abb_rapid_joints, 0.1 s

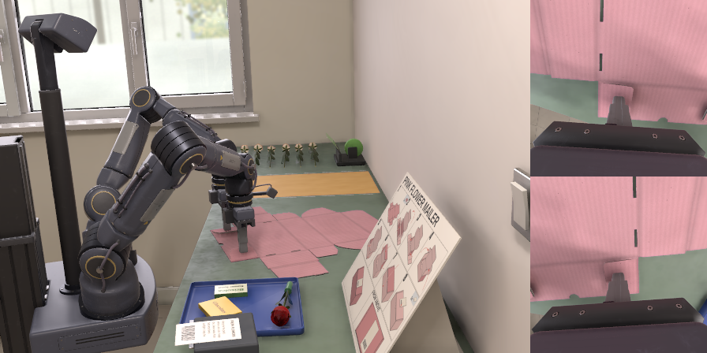R joints 14 32 47 106 -44 70 53, 411 -106 22, 0 0 -100, 2 -100 0, 0. L joints 3 30 36 106 -38 66 53, 408 88 22, 0 0 -100, 2 -100 0, 0. Torso joints 400. Base. Camera 92 -1599 602, 24 94 -25, 96 -27 -5
T_ROB_R: MoveAbsJ [14.1,32.3,47.5,106.5,-44.0,69.6,52.6], vmax, fine, tool0;
T_ROB_R: g_MoveTo 0.0;
T_ROB_L: MoveAbsJ [3.3,30.0,35.9,105.9,-38.1,65.9,52.6], vmax, fine, tool0;
T_ROB_L: g_MoveTo 0.0;
Set_torso [400.2];
Set_base [0.0,0.0,0.0];

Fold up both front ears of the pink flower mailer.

T_ROB_R: MoveAbsJ [16.1,29.2,49.3,103.5,-41.0,73.7,48.1], vmax, fine, tool0;
T_ROB_R: g_MoveTo 0.5;
T_ROB_L: MoveAbsJ [4.8,26.8,37.0,103.1,-35.2,70.3,48.4], vmax, fine, tool0;
T_ROB_L: g_MoveTo 0.5;
Set_base [0.1,0.0,0.0];
